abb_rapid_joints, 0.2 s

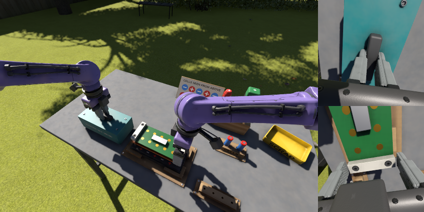R joints 117 35 72 121 -44 -93 43, 379 -68 104, 0 0 -100, 91 -41 0, 94. L joints 141 31 24 96 -25 -73 -67, 531 268 99, 0 0 -100, 91 -41 0, 19. Torso joints 673. Base. Head 3 45. Camera 132 4 571, 70 3 -71, 5 -100 0
T_ROB_R: MoveAbsJ [117.1,34.7,72.0,121.3,-44.1,-92.5,42.6], vmax, fine, tool0;
T_ROB_R: g_MoveTo 94.0;
T_ROB_L: MoveAbsJ [141.2,31.1,23.7,95.8,-24.9,-72.5,-67.3], vmax, fine, tool0;
T_ROB_L: g_MoveTo 19.4;
Set_torso [673.1];
Set_base [0.0,0.0,0.0];
Set_head [2.7,45.5];

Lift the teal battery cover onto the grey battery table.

T_ROB_R: MoveAbsJ [117.1,34.8,72.0,121.4,-44.2,-92.4,42.7], vmax, fine, tool0;
T_ROB_L: MoveAbsJ [140.7,31.1,23.5,96.3,-25.7,-71.2,-67.5], vmax, fine, tool0;
T_ROB_L: g_MoveTo 0.0;
